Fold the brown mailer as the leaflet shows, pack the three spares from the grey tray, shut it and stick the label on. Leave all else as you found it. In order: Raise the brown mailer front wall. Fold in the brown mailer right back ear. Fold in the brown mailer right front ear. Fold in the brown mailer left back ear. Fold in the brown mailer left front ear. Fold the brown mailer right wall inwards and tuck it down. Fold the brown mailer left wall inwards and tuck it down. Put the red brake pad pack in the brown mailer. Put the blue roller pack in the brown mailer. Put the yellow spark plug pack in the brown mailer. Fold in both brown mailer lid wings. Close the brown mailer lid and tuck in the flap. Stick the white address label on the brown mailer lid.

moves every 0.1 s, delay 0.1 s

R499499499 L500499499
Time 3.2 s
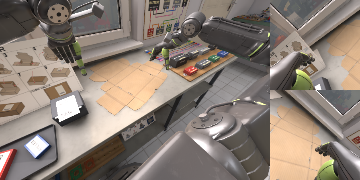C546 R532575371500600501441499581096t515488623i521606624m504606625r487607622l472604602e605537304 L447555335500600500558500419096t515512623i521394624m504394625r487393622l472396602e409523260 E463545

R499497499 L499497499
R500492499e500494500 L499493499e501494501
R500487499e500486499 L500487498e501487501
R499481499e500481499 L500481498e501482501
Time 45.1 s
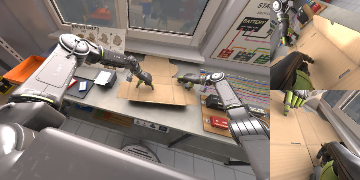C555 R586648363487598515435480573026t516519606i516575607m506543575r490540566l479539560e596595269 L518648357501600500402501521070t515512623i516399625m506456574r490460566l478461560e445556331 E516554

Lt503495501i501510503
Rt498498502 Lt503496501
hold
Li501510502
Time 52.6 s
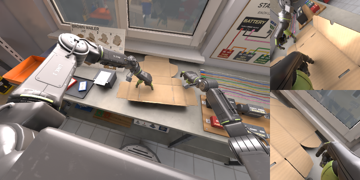C555 R587644369496594534489466593038t514511617i515585618m506543575r490540566l479539560e597605256 L517648356501600500403501523069t515512622i515399625m506456574r490460566l478461560e444555330 E516554

R497501476t501495500 L495508488499506501500
R497501474t501495500 L495508487500506501500
R496501476 L495508487500506501500
R496502479t502494501 L495508489499506501500i503509502
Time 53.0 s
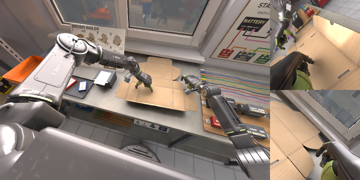C555 R586644360496594534489465593039t514510617i515585618m506543575r490540566l479539560e600608247 L516648353501600501405501531069t515511622i514400625m506456574r490460566l478461560e443555330 E516554

R497502483 L495508490499504501500
R498502488 L496508492499503501500i503508502
R498502493
Rt501494500 Li503508502
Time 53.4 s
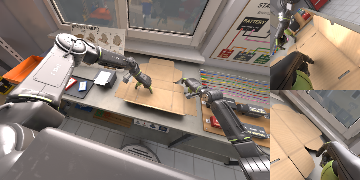C555 R585643354496594534489465593040t515509617i515585618m506543575r490540566l479539560e602610241 L516648351501600500407501536069t515512622i515400625m506456574r490460566l478461560e442555330 E516554

L497508496
hold
Rt501494500
hold
Rt501494500 Li503509502
Rt501497499i500497496
R502496501498494499500t500504492i501490489
R504488504497486499500t500505492i500495492
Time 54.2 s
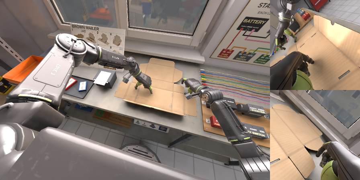C555 R584644354496594534488466593040t515509616i515583616m506543575r490540566l479539560e602610241 L515648351501600500407501536069t515512622i515400625m506456574r490460566l478461560e442555330 E516554

R504487507497483499500t500506492i500497494
R502496507496482498500t501505495i500498498
R500502506496482498500t501505498 Li503508502
R499503506496482499500t501505499i501497499m500500499r500500499l500500499
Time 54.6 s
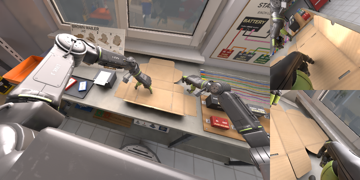C555 R586641356491596526463473589029t516516607i516577608m506543575r490540566l479539560e607601248 L515648351501600500407501536069t516512622i515400625m506456574r490460566l478461560e442555330 E516554

R498505506497482499500t500501500i500499500m500500499r500501500
R498507506497482499500m500501500
R498512504497486499500t500499500m500500501r500500501
R498517503498491499500
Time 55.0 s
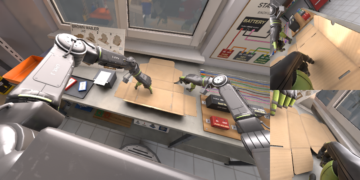C555 R586645359486597518441478578027t516518607i516575607m506544574r490541566l479539559e604597258 L515648351501600500407501536069t516512622i515400625m506456574r490460566l478461560e442555330 E516554

R499514501499495499500t500501500
Rl500500501 Lt503497501
hold
hold
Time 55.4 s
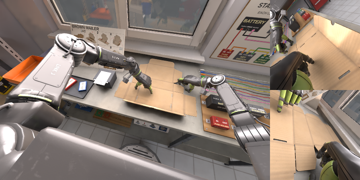C555 R586649359486598515436479574026t516519606i516575607m506544575r490540567l478539560e600597263 L515648351501600500407501536069t516512622i515400625m506456574r490460566l478461560e442555330 E516554

hold
R499502499
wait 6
Ri500501501
Rt499499501
hold
hold
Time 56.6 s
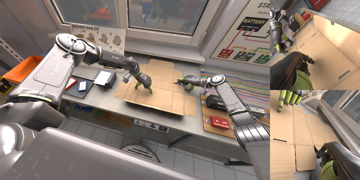C555 R585649359486598515436479574026t516519606i516575608m506544575r490540567l478539560e600597263 L515648351501600500407501536068t516511622i516400625m506456574r490460566l478461560e442555330 E516554

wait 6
Ri500500499
hold
Rt500500501
hold
Li502509502
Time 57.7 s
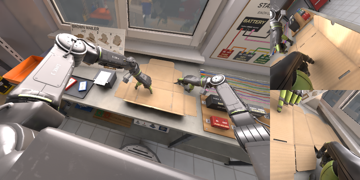C555 R585649359486598515436480574026t516518606i516575607m506544575r490540567l478539560e600597263 L516648351501600500407501536068t516511622i516400625m506456574r490460566l478461560e442555330 E516554

Ri500500501
hold
hold
hold
hold
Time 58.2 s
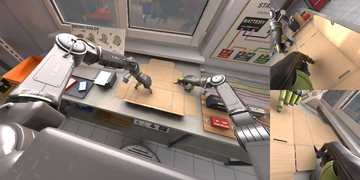C555 R585649359486598515436479574026t516519607i516575608m506544575r490540567l478539560e600597264 L515648351501600500407501536068t516511622i515400625m506456574r490460566l478461560e442555330 E516554

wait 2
R498501500
R497500501500500499500t500499500
R494500502
R492500502
R492500501
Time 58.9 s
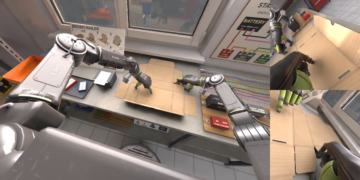C555 R584649360487598515436480574027t516518607i516575608m506544575r490540567l478539560e599596264 L515647351501600500407501536068t516511622i515400625m506456574r490460566l478461560e442555330 E516554

R494499500
R496495500t501501500
R496491499
R496487499
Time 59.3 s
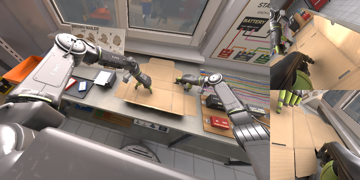C555 R582648360487598515436480574028t515517607i516576608m506544575r490540567l478539560e599597264 L515647351501600500407501536068t516512622i515400625m506456574r490460566l478461560e442555330 E516554

R495486499t502502499
R494484500e506493500
R492483501t502502499
R490484501t502502499 Li502508502
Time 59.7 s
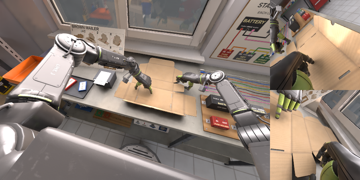C555 R581642360487598515436480574027t516518607i516576608m506544575r490540567l478539560e601595263 L515648351501600500407501536068t516512622i515400625m506456574r490460566l478461560e442555330 E516554

R488485501
R487486502
R488489502499501500500
R501494499499501499500
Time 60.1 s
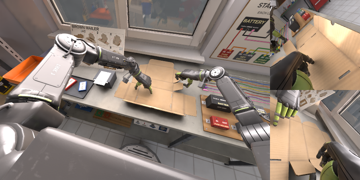C555 R577636361487598515436480574025t516519606i516576608m506544575r490540567l478539560e603593263 L515648351501600500407501536068t516512622i515401626m506456574r490460566l478461560e442555330 E516554

R514500496498500498500
R520509494
R517516493t500499501
R509512494t499499501
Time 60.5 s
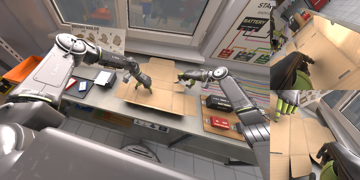C555 R583639359489599513435483574025t518520606i516576608m506544575r490540567l478539560e604592263 L515648350501600500407501536068t516511622i515400625m506456574r490460566l478461560e442555330 E516554

hold
R499499500 Li502507502
hold
hold
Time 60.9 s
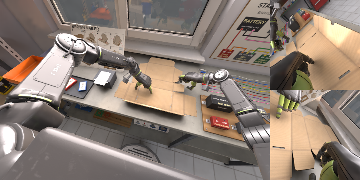C555 R585641358489599513436483575026t517519607i516576608m506544575r490540567l478539560e604594262 L515648350501600500407501536068t516511622i515401626m506456574r490460566l478461560e442555330 E516554

Li502506501
hold
Li502505501
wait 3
Li502506502
hold
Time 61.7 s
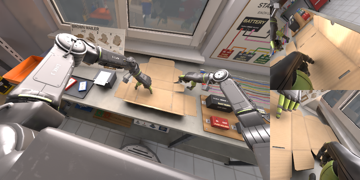C555 R585641358489599513436483575026t517519607i516576608m506544575r490540567l478539560e604593262 L515648351501600500407501536068t516511622i515400625m506456574r490460566l478461560e442555330 E516554

Li502507502
Li502506501
hold
Li502505501
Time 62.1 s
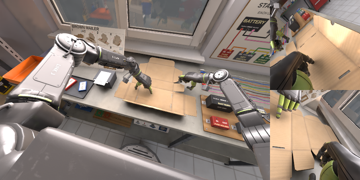C555 R585641358489599513436483575026t517519607i516576608m506544575r490540567l478539560e604593262 L515648351501600500407501536068t516511622i515400625m506456574r490460566l478461560e442555330 E516554

hold
Li502506502
hold
Li502507502
hold
Li502506501
hold
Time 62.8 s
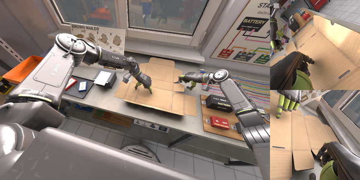C555 R585641358489599513436483575026t517519607i516576608m506544575r490540567l478539560e604593262 L515648351501600500407501536068t516511622i515400626m506456574r490460566l478461560e442555330 E516554

hold
hold
hold
Li502507502
Li502508502
hold
Li502509502
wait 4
R499501499
R496508499
R491514500
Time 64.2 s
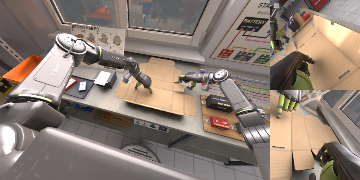C555 R585641358489599513436483575026t517519607i516576608m506544575r490540567l478539560e604594262 L515648350501600500407501536068t516511622i515400625m506456574r490460566l478461560e442555330 E516554

R485510502
R481501503501500500500 L497508496
R482490502503500502500
R486482500504500504500
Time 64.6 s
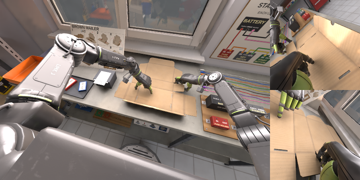C555 R579645359489598513435482574026t516519607i516575608m506544575r490540567l478539560e601596262 L515648350501600500407501536068t516511622i515400625m506456574r490460566l478461560e442555330 E516554

R486480501505500504500
R482481502504500504500
R479485504
R476489505499500499500
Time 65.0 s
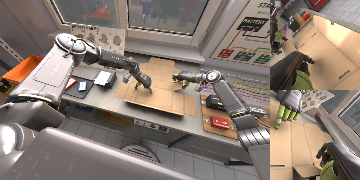C555 R572638360483597520437474573026t516518607i516575608m506544575r490540567l478539560e602597261 L515648350501600500407501536068t516511622i515400625m506456574r490460566l478461560e442555330 E516554

R475494506498500497500t500500499 Li502508502
R474499507498500498500
R476505507498500498500t500500499
R479508507498500498500e488498513
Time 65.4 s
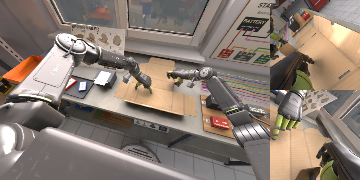C555 R562635363485597517436477573026t516518606i516575608m506544575r490540567l478539560e598596265 L515648350501600500407501536068t516511622i515400625m506456574r490460566l478461560e442555330 E516554

R481512507498500498500
R485515506498500498500t501500500
R489515505499500498500
R493514503499500499500
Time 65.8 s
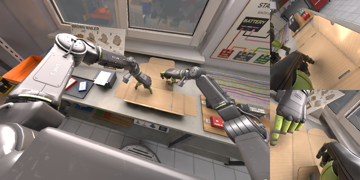C555 R554641366487598514436481574026t516518606i516575608m506544575r490540567l478539560e593596270 L515648350501600500407501536068t516511622i515400625m506456574r490460566l478461560e442555330 E516554

R495510501
hold
R504491497501500500500
R510480494502500501500
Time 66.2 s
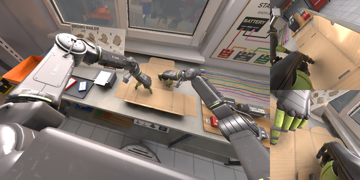C555 R552645367488598513435482574026t517518606i516575608m506544575r490540567l478539560e590597272 L515648350501600500407501536068t516511622i515400625m506456574r490460566l478461560e442555330 E516554

R519476491503500502500
R524476489503500503500t498495504i499506504
R525469489502501503500t497490511i499508509
R521464486501503502500t498491510
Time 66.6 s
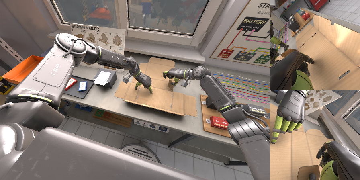C555 R559636364486598517436478574028t517517607i516577609m506544575r490540567l478539560e597596266 L515648350501600500407501536068t516511622i515400625m506456574r490460566l478461560e442555330 E516554

R513471476499508500500i499505506
R506483464497513498500i500502502
R502491458496516497500
R500494458495517498500
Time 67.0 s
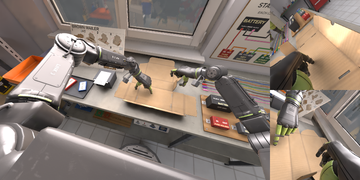C555 R565624353488598518445478581041t515508617i515585618m506544575r490540567l478539560e608593256 L515648350501600500407501536068t516511622i515400625m506456574r490460566l478461560e442555330 E516554

R499496457495517498500
R499498457496517498500
R498503457496517499500
R497507455495517499500
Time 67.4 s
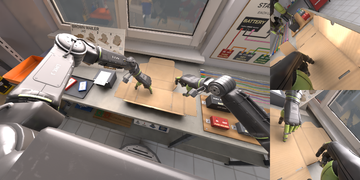C555 R566622334495599514467485593041t515508617i515585618m506544575r490540567l478539560e615594242 L515648351501600500407501536068t516511622i515400625m506456574r490460566l478461560e442555330 E516554

R497509453495517499500
R497513455497517499500
R498525468503514499500
R498535482509511500500
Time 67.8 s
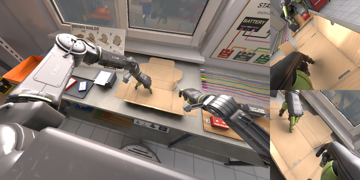C555 R565627314499600510492490599041t515508617i515585618m506544575r490540567l478539560e617596229 L515648351501600500407501536068t516511622i515400625m506456574r490460566l478461560e442555330 E516554

R498536492511508500500
R498532498511505500500
R498523503
R498509504503500499500t504504500
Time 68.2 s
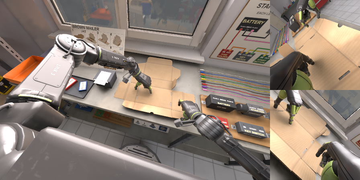C554 R564641310501597524505476597044t512505617i515585618m506544575r490540567l478539560e612603217 L515647351502600500407502536066t518511622i514404626m506456574r490460566l478461560e442556331 E516554

Rt505505500 Li504504501
Rt506506500 Li504503501
hold
Rt507507499 Li504502501
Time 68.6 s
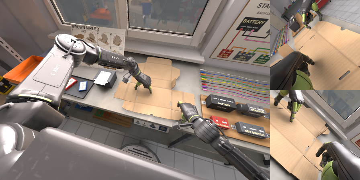C554 R564643309502597525505475597045t512505618i515585618m506544575r490540567l478539560e611604215 L515647351502600500407502536066t518511622i515404626m506456574r490460566l478461560e442556331 E516554

Rt507507498 Lt499497501
Rt508508498
Lt499497500i504501500
Rt509508497 Li505500500
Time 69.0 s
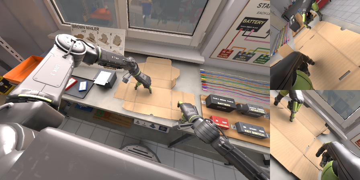C554 R564643309502597525504475597043t512507618i515585618m506544575r490540567l478539560e611604215 L515647351502600500407502535066t518511623i515404626m506456574r490460566l478461560e442556331 E516554

Li505499500
Lt500498501
Rt509505498
hold
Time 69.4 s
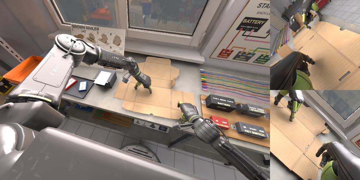C554 R565643309502597525504475597040t513509617i515585618m506544575r490540567l478539560e611604215 L515647351502600500407502536066t517511622i516403626m506456574r490460566l478461560e441556331 E516554

Li502500500
Lt500497500i502501500
Rt509504498
Li502502501
Rt509503499 Lt502497501i501503501
R496498505t509503499
Li501503501
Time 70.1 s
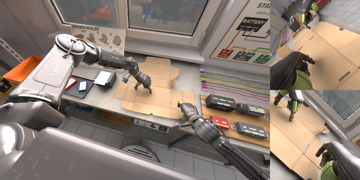C554 R565643309502597525504475597040t514510616i515585618m506544575r490540567l478539560e611604215 L515647351502600500407502536066t517511622i517403626m506456574r490460566l478461560e442556331 E516554

Li501503501
hold
Rt510503499 Li501503501
Rt509503499 Lt502498500
hold
Rt508502500 Li501502500
Lt503497501i500501500
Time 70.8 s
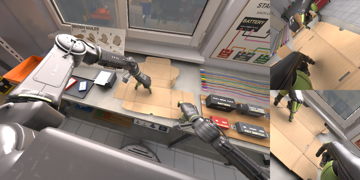C554 R565643310503597525504475597041t515509617i515585618m506544575r490540567l478539560e611604215 L515647351502600500407502536066t517510623i516403626m506456574r490460566l478461560e442556331 E516554

Lt502497501
R496498504t508503500 Li500501500
R495489507501498502500t507503499e504496507
R493478510502495502500e508491511 Lt502498500
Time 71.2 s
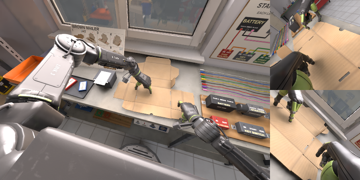C554 R565642310502597525504475597042t514508618i515585618m506544575r490540567l478539560e611604215 L515647351501600500407501537066t517510623i515403626m506456574r490460566l478461560e442556331 E516554

R485470509503494501500t507504499
R475467505503496501500
R463473503502497501500
R459482502501498500500t498499500 Lt502497501
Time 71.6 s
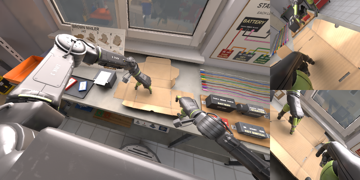C555 R557630312499596529497471596039t520511617i515585618m506544575r490540567l478539560e613602220 L515647351501600500407501537066t517510623i516403626m506456574r490460566l478461560e442556331 E516554

R456492503501499500500t495498500
R457499505501499500500t495498500 Li501502501
R461501505501499500500e469520522 Lt502498500i501503501
R467501504501499499500t499499500e474514518 Lt502499500
